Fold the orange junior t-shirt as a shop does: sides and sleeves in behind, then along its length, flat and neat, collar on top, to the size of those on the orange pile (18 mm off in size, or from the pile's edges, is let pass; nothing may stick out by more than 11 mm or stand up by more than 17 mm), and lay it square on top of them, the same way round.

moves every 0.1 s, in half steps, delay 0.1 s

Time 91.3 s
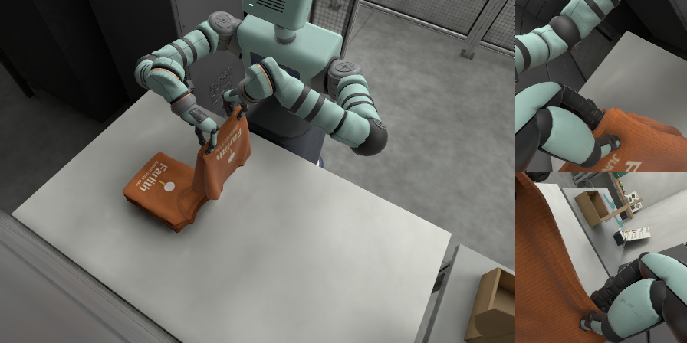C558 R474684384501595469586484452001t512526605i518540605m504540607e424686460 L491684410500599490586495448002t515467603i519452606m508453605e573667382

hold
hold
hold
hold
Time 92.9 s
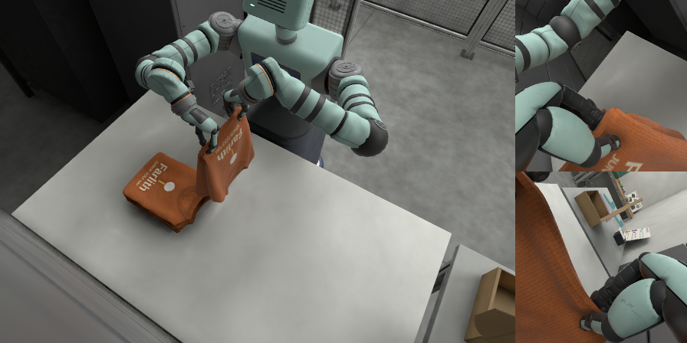C558 R473684384501595469586484452002t512526605i518540605m504540607e424686460 L490684410500599489586494448002t515467603i519452606m508453605e573667382

hold
hold
hold
hold
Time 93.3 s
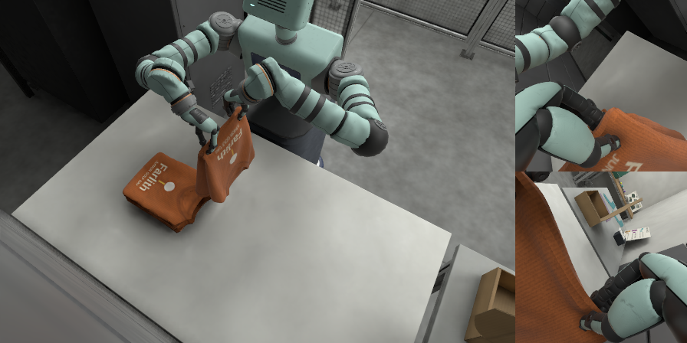C558 R473684384501595469586484452002t512526605i518540605m504540607e424686460 L490684410500599489586494448002t515467603i519452606m508453605e573667382

hold
hold
hold
hold
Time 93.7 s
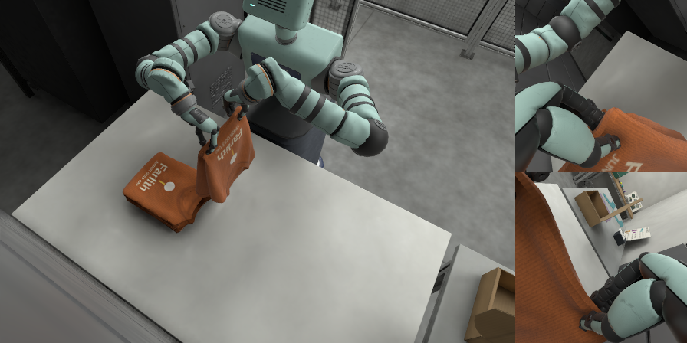C558 R473684384501595469586484452002t512526605i518540605m504540607e424686460 L490684410500599489586494448002t515467603i519452606m508453605e573667382

hold
hold
hold
hold
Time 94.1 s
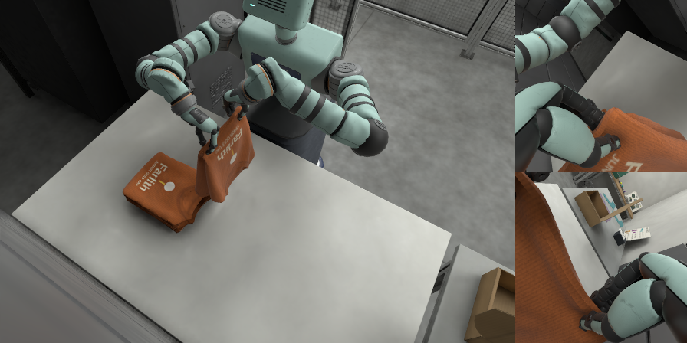C558 R473684384501595469586484452002t512526605i518540605m504540607e424686460 L490684410500599489586494448002t515467603i519452606m508453605e573667382

hold
Ri495474483
hold
hold
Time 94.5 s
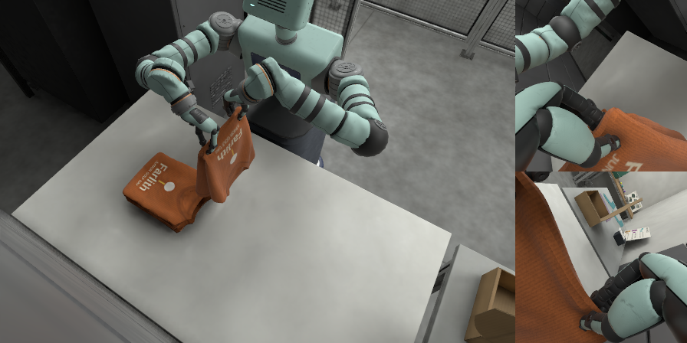C558 R473684384501595469586484452002t512526605i518540605m504540607e424686460 L490684410500599489586494448002t515467603i519452606m508453605e573667382

R496498499 L497498497
R493498494496500501500 L494498492
R491498489 L493498489
R491498487496500501500 L491498489
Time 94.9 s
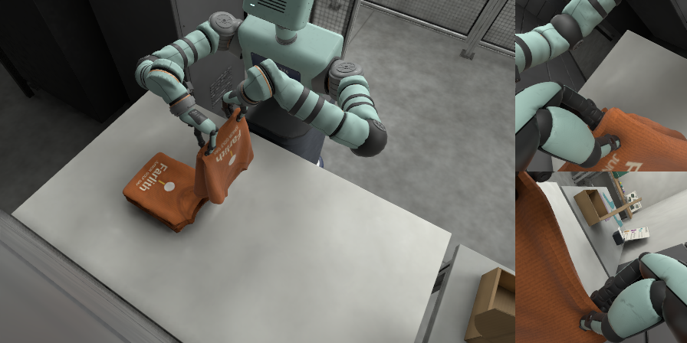C558 R472684382501595468586483452002t512526605i518540605m504540607e425686459 L489684409500599489585494448002t515467603i519452606m508453605e572668382

R489498486493500502500 L489498486498500501500
R487498486493498502500 L490498485
R488498484492498500500 L488498484
R487498481492500500500 L486498483
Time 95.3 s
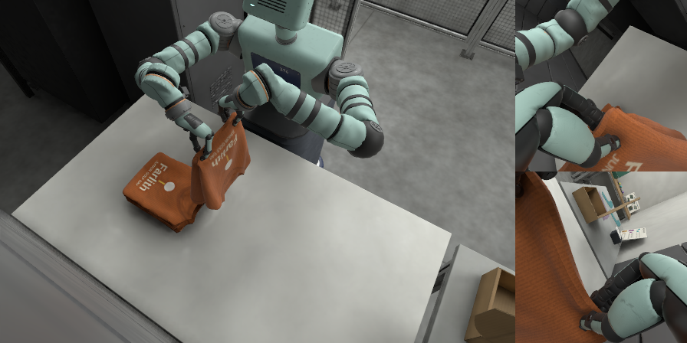C558 R469684378500593463587482454001t512526605i518540605m504540607e426688458 L486684405500599489585494448002t515467603i519452606m508453605e570669382

R487498481493500502500 L487498481498500501500
R485498481493500502500 L487498480
R485498481491498502500 L487498480
R485498481491498502500 L485498479498500499500
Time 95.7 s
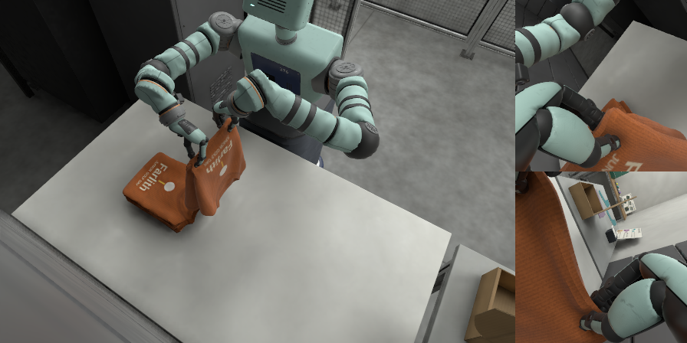C558 R466685374499591460587480455001t512526605i518540605m504540607e427688457 L484684400499599488585494448002t515467603i519452606m508453605e568669382

R485498479491500502500 L485498481
R485498479491500502500 L485498481498500501500
R485498481491500502500 L485498479
R487498481491498502500 L487498480498500501500
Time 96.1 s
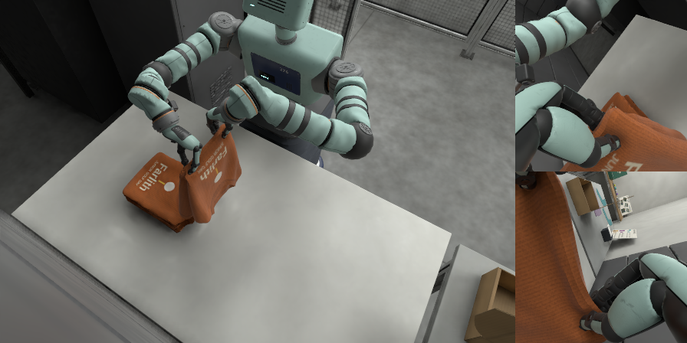C558 R463685368499589454588479457001t512526605i518540605m504540607e428689456 L480685395500599487585494448002t515467603i519452606m508453605e565670382

R487500481491498502500 L487498481
R486500483493500502500 L487498481498500501500
R488500484493500502500 L488498484
R488498484493500502500 L489498486498500501500
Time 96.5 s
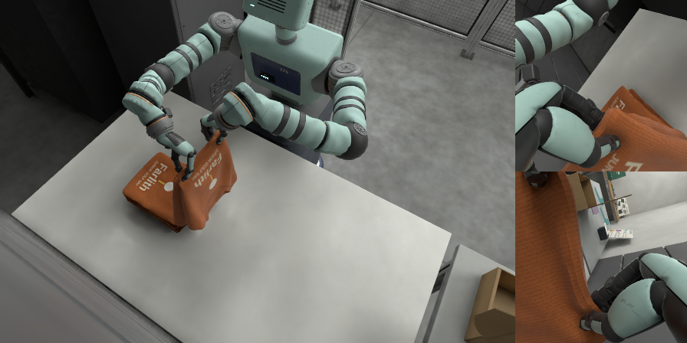C558 R459685364498586450588478459001t512526605i518540605m504540607e430689455 L477685390499599486585494448002t515467603i519452606m508453605e561671382

R489498486494500500500 L489496486
R491498489494498500500 L491496487
R491498489 L493498489498500501500
R492496491496500501500 L494498492
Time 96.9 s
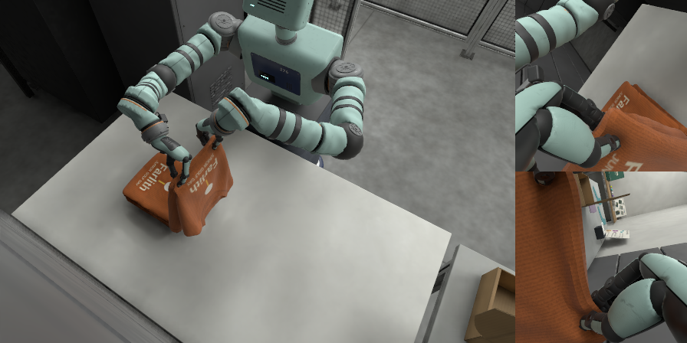C558 R457685360498584446589477461001t512526605i518540605m504540607e432689453 L474685386499599485585493448002t515467603i519452606m508453605e559671383

R497498497 L497496497
hold
hold
R501496502
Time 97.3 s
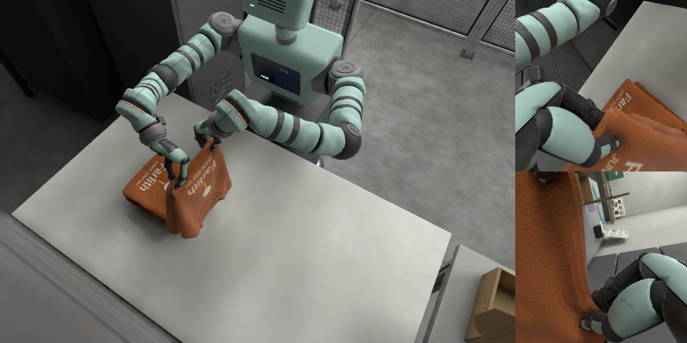C558 R456685359498584445589476461001t512526605i518540605m504540607e433689453 L473685385498599485585493448002t515467603i519452606m508453605e558671383

hold
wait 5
R496502505 L498502506
R494508507 L494508507
R491512508499498498500 L491510508498500499500
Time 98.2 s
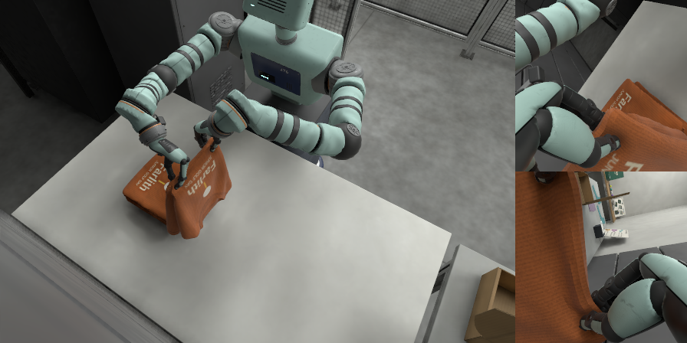C558 R456686359498584445589476461001t512526605i518540605m504540607e432689453 L473686385498599484585493448002t515467603i519452606m508453605e558672383

R491512510 L491510510
R489512509 L490510512498500501500
R489510509501500498500 L490510512
R486510511 L488510511
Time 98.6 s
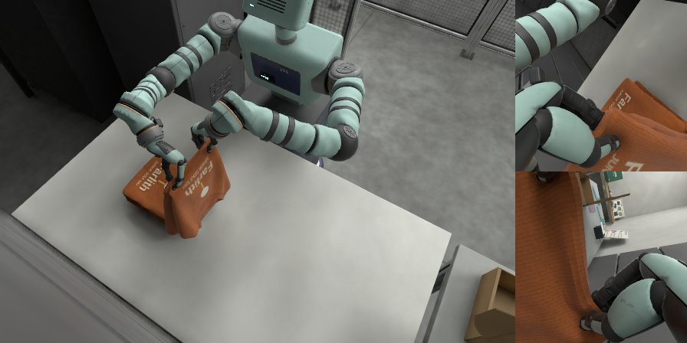C558 R453690360500583445589475462001t512526605i518540605m504540607e430693455 L470690387498599483585493448002t515467603i519452606m508453605e556674383

R486510513501498498500 L488510513498500501500
R484510512499498496500 L485510514
R481510513 L483508514
R481508515 L481508513498500499500
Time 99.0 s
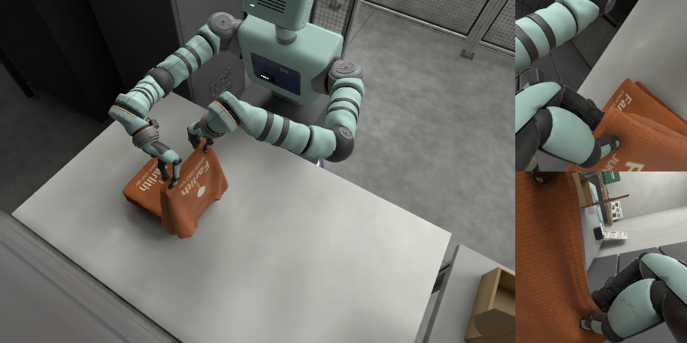C558 R449693363502583445589473462001t512526605i518540605m504540607e427696457 L467693389498598482585493448002t515467603i519452606m508453605e553675383

R481506515501498498500 L481508515
R479508515 L480506517498500501500
R479510515501500498500 L481506515
R479508515501500498500 L481508515498500501500
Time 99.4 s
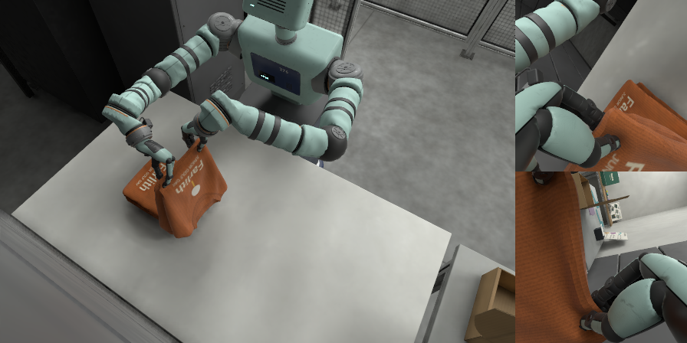C558 R445695365503584445588472462001t512526605i518540605m504540607e425698460 L462695392498598481585492448002t515467603i519452606m508453605e549676384

R479508515501498498500 L480508517
R481510515501498498500 L480508517498500499500
R481512515501500498500 L481510515
R479512515501500498500 L481510515498500501500
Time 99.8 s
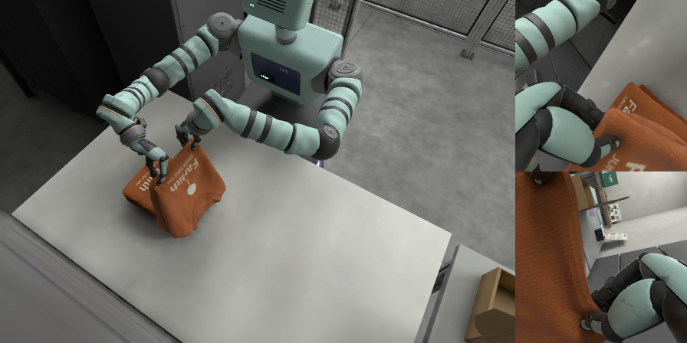C558 R440698368505584446588471463001t512526605i518540605m504540607e422701462 L457698395498598479585491448002t515467603i519452606m508453605e545677386

R480510513501498498500 L481510515498498501500
R481512513501498498500 L483510514498498501500
R483512514501500498500 L483510514498500501500
R483510514501500498500 L483512514498500501500
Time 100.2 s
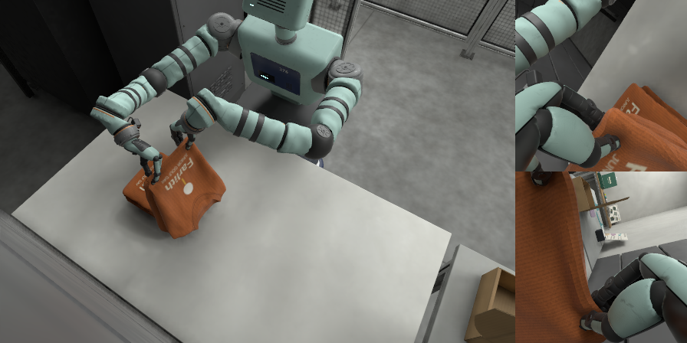C558 R436701371506584446588470463001t512526605i518540605m504540607e421703464 L453700397498598478586491449002t515467603i519452606m508453605e542677387

R483512514 L483512514496500501500
R484512512501500498500 L484512512
R485510510 L485510514498500499500
R485512510501498498500 L486510513
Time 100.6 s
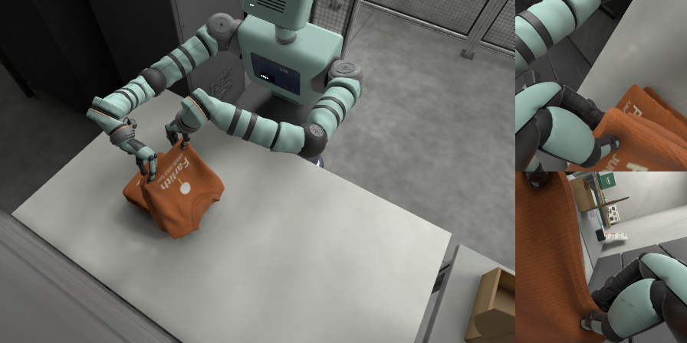C558 R431704373507584447588469463001t512526605i518540605m504540607e419705467 L449704400498597476586489449002t515467603i519452606m508453605e538679389

R486512513 L486510513498500501500
R486510511 L488510511
R489508509 L490508512
R489508509501500498500 L491508510498498499500
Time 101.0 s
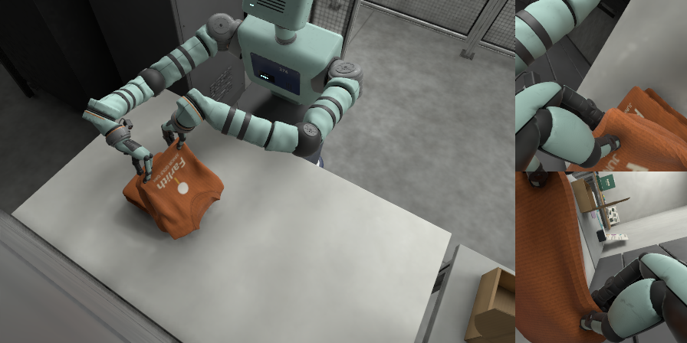C558 R428707375509584447588468464001t512526605i518540605m504540607e417707469 L445707402498597475586489449002t515467603i519452606m508453605e535680390

R489508509 L491508510
R491508508 L491506510498500501500
R494506507 L493506508
R496502505 L497502503
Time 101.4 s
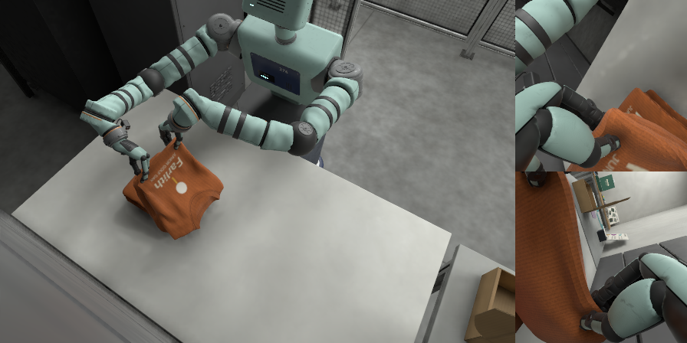C558 R425709377509585447587468464001t512526605i518540605m504540607e417708470 L443710404498596473586488450002t515467603i519452606m508453605e532681392

hold
hold
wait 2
R499502504 L500500506498500499500
R494506505 L496504507
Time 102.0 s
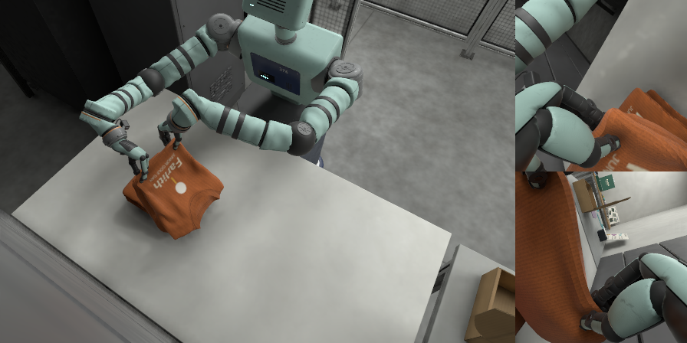C558 R425710377509585447587468464001t512526605i518540605m504540607e417709470 L442710404498596473586488450002t515467603i519452606m508453605e532681392

R491506508499500498500 L491508508498500501500
R491508508 L491508510
R491510508500498500500 L491508510498498499500
R489510509 L491510510496498499500
